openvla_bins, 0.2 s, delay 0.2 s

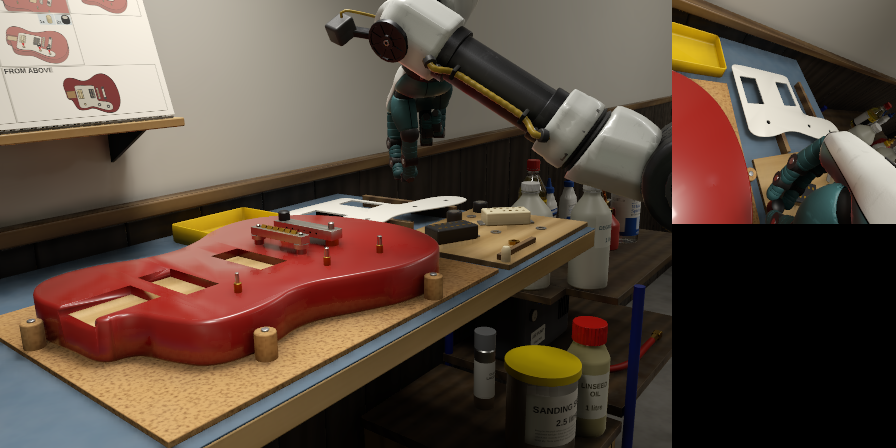R 90 -70 808, 4 97 23, -8 -23 97, 6, tips 15 35 124, 24 56 126, 6 57 125, -10 43 56, -22 42 51. Base. Camera 258, -4 -97 -24

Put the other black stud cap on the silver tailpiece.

105 136 116 127 110 124 0 128 128 128 128 128 128 128 128 128 128 128 128 128 128 128 128 128 128
